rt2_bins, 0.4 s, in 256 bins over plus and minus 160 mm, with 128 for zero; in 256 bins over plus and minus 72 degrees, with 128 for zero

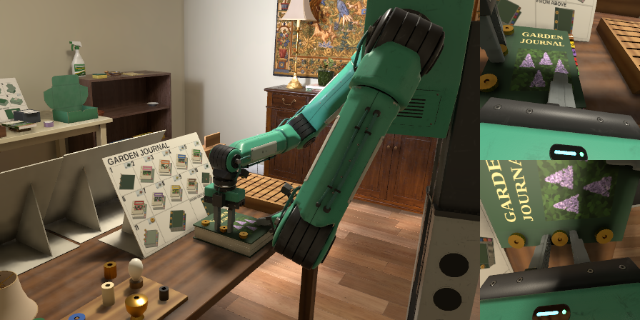R 485 37 63, 0 1 -100, -99 17 0, 31. L 391 -41 60, 83 -40 -39, -44 -90 -1, 0. Base. Camera 131 1123 612, 26 -92 -29, -96 -28 3

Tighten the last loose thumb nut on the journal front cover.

0 128 128 131 128 128 128 175 128 128 128 128 128 128 255 128 128 128
